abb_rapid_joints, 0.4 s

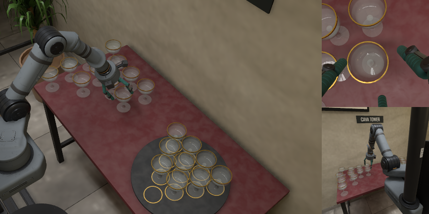R joints -55 56 35 106 -6 16 147, 644 118 159, 43 -2 -90, 44 -87 22, 98. Torso joints 713. Base. Camera -74 -862 1416, 48 46 -75, 76 -65 8
MoveAbsJ [-55.4,56.4,35.0,106.0,-5.7,15.8,147.1], vmax, fine, tool0;
g_MoveTo 98.2;
Set_torso [712.8];
Set_base [0.0,0.0,0.0];

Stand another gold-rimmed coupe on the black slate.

MoveAbsJ [-57.9,57.1,36.0,104.5,-9.0,16.2,151.6], vmax, fine, tool0;
Set_base [0.0,0.2,0.0];
